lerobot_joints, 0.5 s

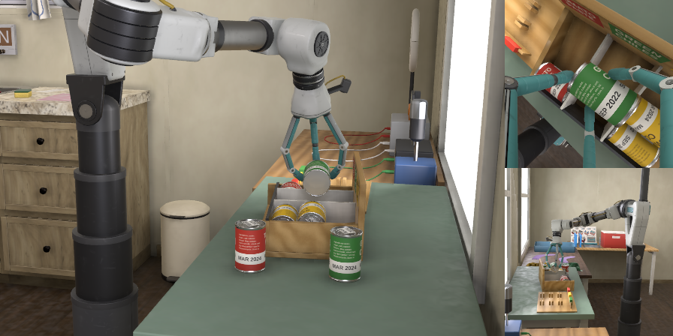R joints 64 54 -78 118 79 -66 146, 523 -113 136, 7 39 -92, 10 -92 -39, 54, tips 0 -28 198, 30 19 199, -31 19 199. Torso joints 497. Base. Camera 615 -1497 441, -16 96 -21, 99 16 1
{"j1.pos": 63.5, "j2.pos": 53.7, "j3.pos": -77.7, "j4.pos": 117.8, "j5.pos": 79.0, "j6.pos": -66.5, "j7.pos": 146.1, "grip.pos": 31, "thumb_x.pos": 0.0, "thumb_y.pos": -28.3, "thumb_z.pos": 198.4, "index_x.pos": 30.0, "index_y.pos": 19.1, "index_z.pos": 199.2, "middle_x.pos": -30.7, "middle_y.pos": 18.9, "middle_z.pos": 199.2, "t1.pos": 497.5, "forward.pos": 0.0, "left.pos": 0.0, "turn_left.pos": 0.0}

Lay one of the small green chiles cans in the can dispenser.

{"j1.pos": 62.6, "j2.pos": 51.9, "j3.pos": -78.9, "j4.pos": 116.1, "j5.pos": 76.0, "j6.pos": -66.4, "j7.pos": 147.2, "grip.pos": 22, "thumb_x.pos": 0.0, "thumb_y.pos": -23.3, "thumb_z.pos": 197.4, "index_x.pos": 4.2, "index_y.pos": 12.6, "index_z.pos": 192.3, "middle_x.pos": -4.7, "middle_y.pos": 12.9, "middle_z.pos": 192.2, "t1.pos": 497.5, "forward.pos": 0.0, "left.pos": 0.1, "turn_left.pos": 0.0}
